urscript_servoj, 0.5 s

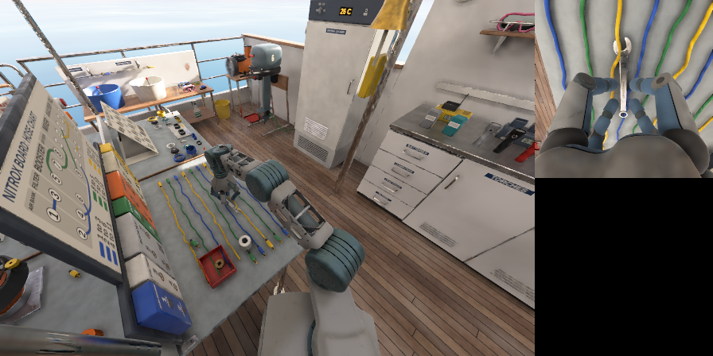R joints -13 -41 59 51 0 69 -48, 533 461 44, 0 0 -100, -20 98 0, 34, tips 0 -27 158, 26 0 157, 0 26 157, -27 0 157. Torso joints 578. Base. Head 9 45. Camera 20 176 732, 70 11 -71, 16 -99 0
servoj([-0.2261, -0.7092, 1.0376, 0.8889, -0.0084, 1.2128, -0.8307])
rq_move(200)
set_thumb([0.000, -0.027, 0.158])
set_index([0.026, 0.000, 0.157])
set_middle([0.000, 0.026, 0.157])
set_ring([-0.027, 0.000, 0.157])
set_torso([0.578])
set_base([0.000, 0.000, 0.0000])
set_head([0.1620, 0.7850])

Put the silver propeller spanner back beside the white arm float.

servoj([-0.2252, -0.7112, 0.9980, 0.8960, -0.0091, 1.2471, -0.8286])
rq_move(173)
set_thumb([0.000, -0.038, 0.158])
set_index([0.038, 0.000, 0.157])
set_middle([0.000, 0.038, 0.157])
set_ring([-0.039, 0.000, 0.157])
set_base([0.000, 0.000, 0.0005])
